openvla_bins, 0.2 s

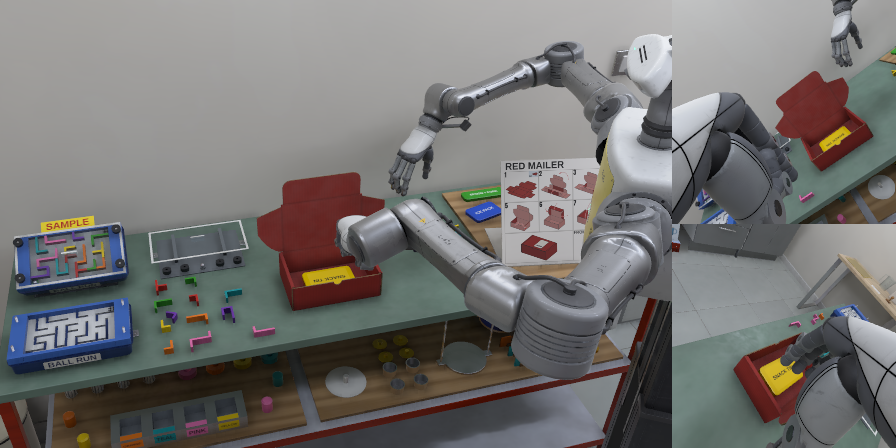R 212 -112 1916, -2 82 57, -71 39 -59, 90, tips 10 -2 133, 25 104 136, 6 104 135, -12 105 131. L 42 73 1368, -7 65 76, 22 75 -62, 0, tips 22 -47 87, 19 -52 134, 7 -47 80, -11 -43 71. Base. Camera 1274, 1 -82 -57

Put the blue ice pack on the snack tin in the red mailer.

142 129 144 128 103 111 221 128 128 128 128 128 128 128 128 128 128 128 128 128 128 128 128 128 128 0 128 128 128 128 128 128 128 128 128 128 128 128 128 128 128
